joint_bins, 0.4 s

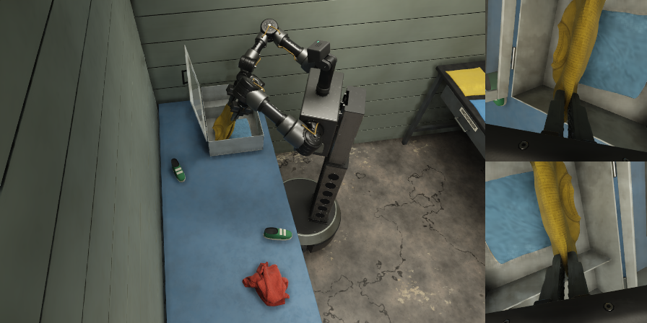R joints 110 28 -119 113 -50 -10 57, 563 -151 216, 35 21 -91, 84 36 41, 7. L joints 115 -16 -119 98 -66 0 134, 510 -32 216, 40 11 -91, -84 -37 -41, 7. Torso joints 744. Base. Camera 99 1398 1772, 15 -58 -80, -97 -25 0

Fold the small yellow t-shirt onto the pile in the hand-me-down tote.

125 131 126 136 129 118 129 15 120 127 135 129 116 120 131 14 129 128 128 128
